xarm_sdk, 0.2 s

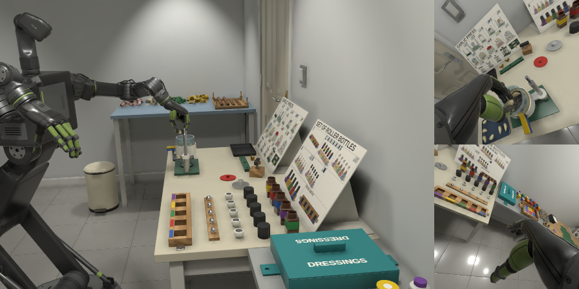R 364 -426 313, -1 0 -100, 100 0 -1, 96, tips 15 -12 123, 21 106 124, 4 106 125, -13 107 122, -28 104 102. L 483 314 184, -1 0 -100, -94 -35 1, 9, tips 15 -34 124, 24 -58 125, 6 -57 125, -10 -42 56, -22 -42 51. Base. Camera 965 -1310 597, -18 94 -28, 98 18 -3
right.set_servo_cartesian([364.3, -425.6, 312.6, -179.6, -0.2, 90.0])
right.set_gripper_position(850)
right.move_thumb(15.0, -12.0, 123.1)
right.move_index(21.1, 105.7, 124.2)
right.move_middle(4.0, 106.3, 125.3)
right.move_ring(-12.5, 106.7, 121.6)
right.move_little(-28.1, 104.4, 102.2)
left.set_servo_cartesian([482.7, 313.9, 184.3, 179.2, 0.0, -69.5])
left.set_gripper_position(77)
left.move_thumb(14.9, -33.9, 124.2)
left.move_index(24.0, -58.0, 125.3)
left.move_middle(6.2, -57.3, 125.0)
left.move_ring(-9.9, -42.2, 56.1)
left.move_little(-21.8, -41.7, 51.1)
base.move(0.0, 0.0, 0.0)

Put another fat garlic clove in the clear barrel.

right.set_servo_cartesian([364.4, -425.5, 312.6, -179.6, -0.2, 90.0])
right.move_thumb(14.9, -12.0, 123.1)
left.set_servo_cartesian([482.4, 314.1, 179.4, 179.2, 0.1, -73.6])
left.set_gripper_position(0)
left.move_thumb(15.9, -45.4, 121.1)
left.move_index(22.8, -52.2, 123.5)
left.move_middle(5.6, -51.6, 123.3)
left.move_ring(-10.0, -42.4, 56.1)
left.move_little(-21.4, -41.7, 51.1)
